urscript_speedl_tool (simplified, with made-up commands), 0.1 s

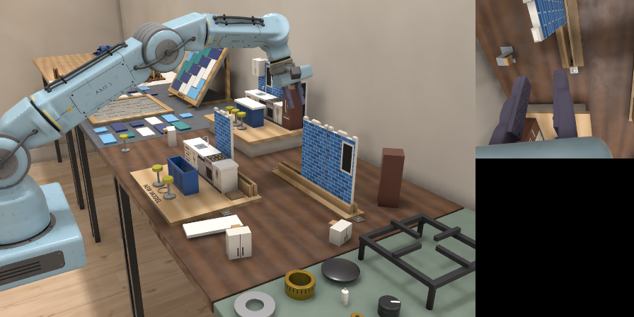R 141 332 1192, 27 95 -14, -86 17 -47, 26. Base. Camera 568, -1 38 92, 100 2 0

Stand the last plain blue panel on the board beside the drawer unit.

speedl(in_tool([0.000, 0.000, 0.000, 0.00, 0.00, 0.00]), a=5)
rq_move(164)
set_base([0.000, -0.207, 0.00])
